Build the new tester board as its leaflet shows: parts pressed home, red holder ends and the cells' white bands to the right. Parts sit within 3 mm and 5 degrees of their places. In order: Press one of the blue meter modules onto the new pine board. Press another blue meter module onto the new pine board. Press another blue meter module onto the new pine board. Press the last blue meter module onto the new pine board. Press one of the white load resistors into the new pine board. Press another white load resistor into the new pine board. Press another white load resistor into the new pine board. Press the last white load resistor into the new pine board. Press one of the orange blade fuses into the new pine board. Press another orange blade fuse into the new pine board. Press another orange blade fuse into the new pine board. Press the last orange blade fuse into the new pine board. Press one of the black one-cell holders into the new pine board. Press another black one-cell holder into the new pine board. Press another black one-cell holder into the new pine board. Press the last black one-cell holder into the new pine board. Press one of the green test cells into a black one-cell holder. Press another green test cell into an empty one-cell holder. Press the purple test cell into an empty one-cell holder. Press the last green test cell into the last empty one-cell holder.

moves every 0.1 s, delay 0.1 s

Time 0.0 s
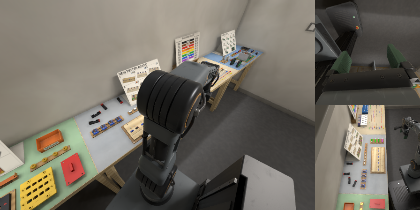C547 R552618360500600499557501582094e507544292 E445545

hold
E510502
E535507
E568514
E596520
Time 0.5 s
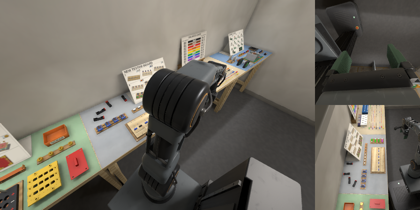C547 R562618356500600499563501578094e512544291 E450546

E610522
E603521
E578516
hold
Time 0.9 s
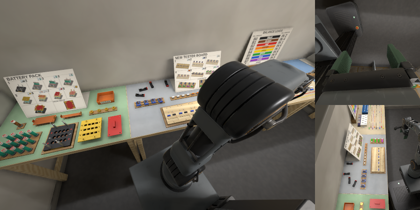C553 R609616319500600499590501544094e537542282 E475551

hold
hold
hold
hold
hold
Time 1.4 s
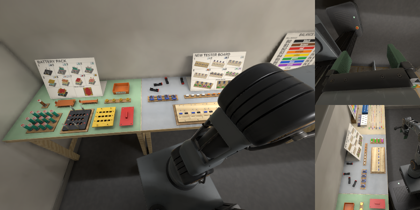C554 R618616307500600499594501534094e542541278 E481553

hold
B500500498
B500500491
B500500479
B500500466
B500500456
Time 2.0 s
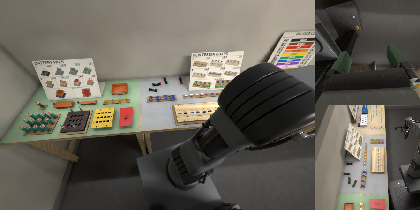C554 R618616307500600499594501534094e542541278 E481553

R500500499 B500500447
B500500439
B500500432
R501500500 B500500427
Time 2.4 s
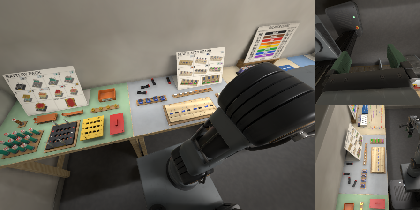C554 R618616307500600499594501534094e542541278 E481553

B500500424
B500500422
B500500421
B500500422
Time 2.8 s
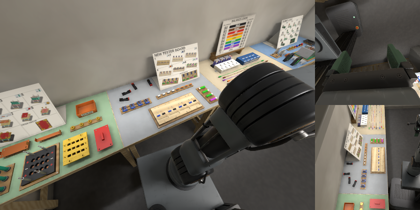C554 R618616307500600499594501534094e542542278 E481553

B500500426
B500500431
B500500438
B500500446
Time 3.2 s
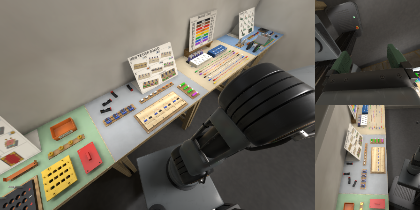C554 R618616307500600499594501534094e542542278 E481553

B500500455
B500500465
R499500501 B500500477
B500500489
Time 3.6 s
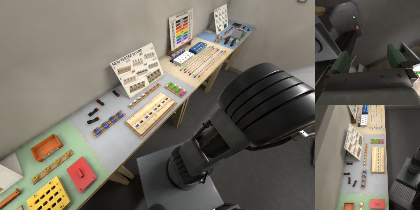C554 R618616307500600499594501534094e542542278 E481553

B505500497
B518500500
B534500501
B545500501
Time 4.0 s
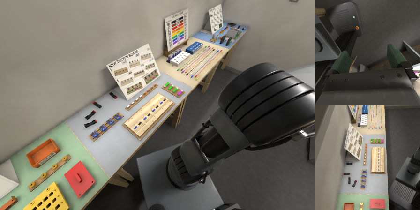C554 R618616307500600500594501534094e542541279 E481553

B549500500
B545500500
B534500500
B518500500
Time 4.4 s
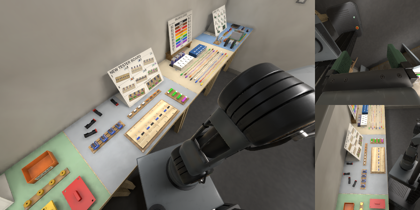C554 R618616307500600499594501534094e542541278 E481553

B505500506
B500500520
B500500538
R499500502 B500500554
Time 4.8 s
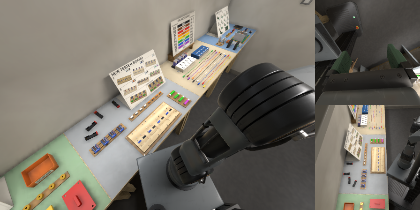C554 R618616307500600499594501534094e542542279 E481553

B500500563
B500500566
B500500563
B500500555
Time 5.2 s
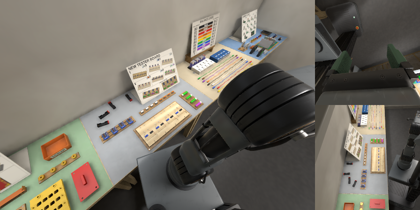C554 R618616307500600499594501534094e542541278 E481553

B500500541
B500500524
hold
hold
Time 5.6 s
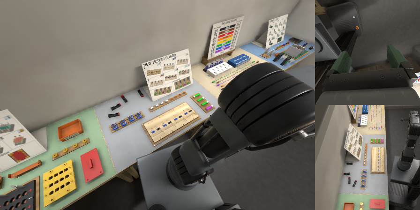C554 R618616307500600499594501534094e542541278 E481553

hold
hold
hold
R496501509500500500460
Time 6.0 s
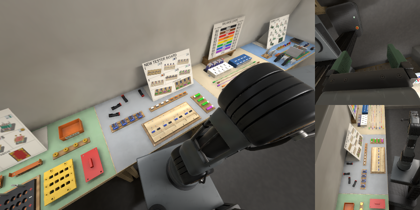C554 R618616307500600499594501534094e542541278 E481553

R492502519500499500460
R487503528500499500460
R483504534500499500460
R476505542500499500466
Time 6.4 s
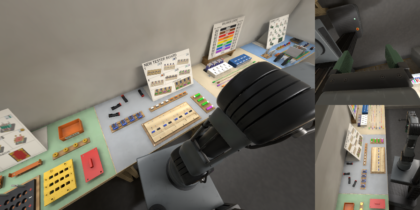C554 R615617314500600499594501535080e542541279 E481553

R470507548
R463508550501498500500
R457509549
R453510546501498501500
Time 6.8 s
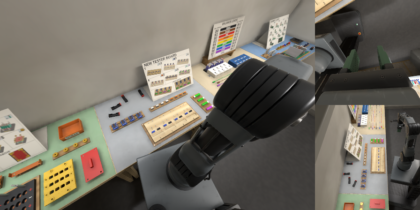C554 R602620334500600499593500536046e541542282 E481553

R451511543
R449512540500499501500
R445512536500498501500
R443513532
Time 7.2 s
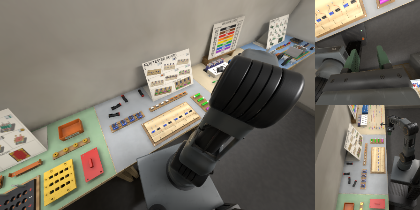C554 R581624353500600499592500538046e539542286 E481553

R442514529501498500500
R440515526
R439515523501498501500
R438516520
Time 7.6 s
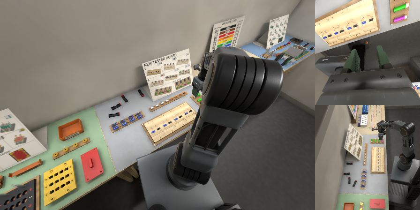C554 R556630365501600499591499541046e536543291 E481553

R437516517500498501500
R437517513
R437518510500499501500
R436519507501498501500
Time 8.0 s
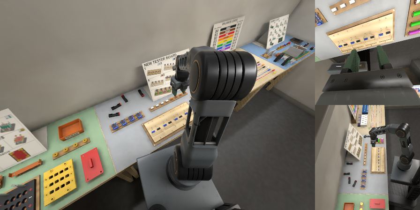C554 R529637372501600499590500543046e530545299 E481553

R436519505501498501500
R436520502500498501500
R436520498
R436521495500499501500
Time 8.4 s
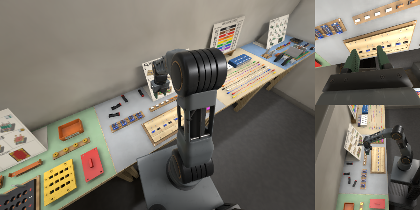C554 R501645374501600499589500546046e521548306 E481553

R437521491500498501500
R438523488500498501500
R439523484501498501500
R441524480
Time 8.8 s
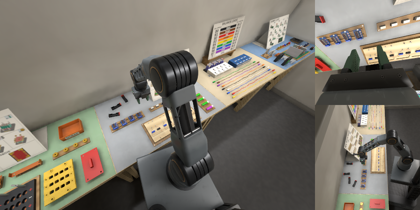C554 R474655370501600499588500548046e509554312 E481553

R443524477500498501500
R445526473
R448528470500498501500
R454528468
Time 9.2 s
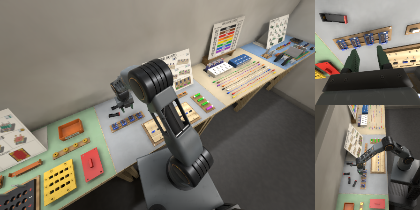C554 R449665360500600500587500550046e495561312 E481553

R461527469500499500500
R469524473500499500500
R478521477
R486516484500499501500
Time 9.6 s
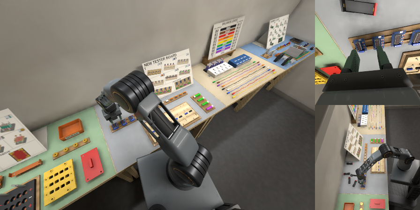C554 R432677347501600500586499552046e482569310 E481553

R492512490
R496506496
R499502499
hold
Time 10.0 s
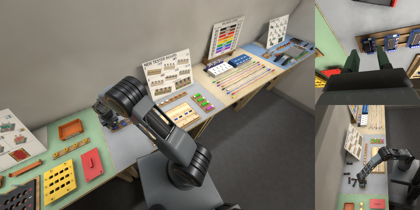C554 R428682342500600500585499552046e479572308 E481553

hold
R502507502
R504514504
R503514504
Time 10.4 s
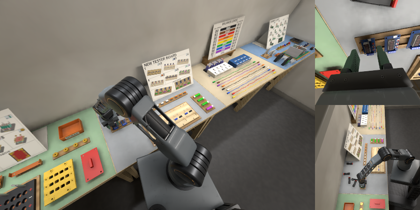C554 R428684342500600500585500553046e478573309 E481553

R501509502
R500507500
R500508500
R500506500
